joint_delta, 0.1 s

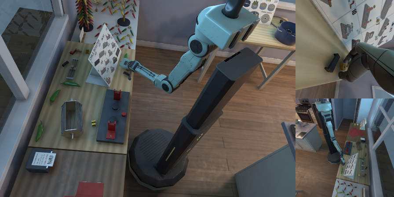R joints -5 6 69 -31 -32 -9, 639 -33 18, 21 -54 -82, 93 36 0, 23, tips 19 27 149, 20 85 150, 8 53 89, -13 49 80. Torso joints 824. Base. Camera -301 766 1352, 37 -45 -81, -62 -77 15

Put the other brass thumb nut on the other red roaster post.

R501500500503499497496t500503500i500496500m500500500r500500500 B500500500
